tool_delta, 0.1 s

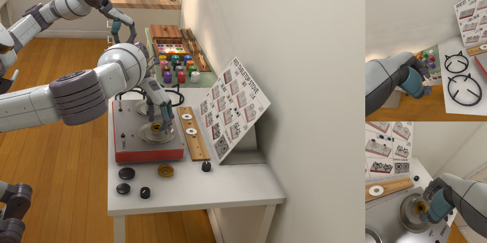R -38 715 1117, 0 100 -3, 67 -2 -75, 52, tips 21 22 153, 34 94 154, 9 94 154. L -228 601 1597, 1 100 0, -87 1 -50, 24, tips 21 -36 153, 33 -80 154, 9 -80 155. Base. Camera 843, 4 53 84, 100 -8 0

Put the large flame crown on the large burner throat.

R481540494500501489514t500493500i500507500m500507500 L501501500500500500500t500500500i500500500m500500500 B500500500
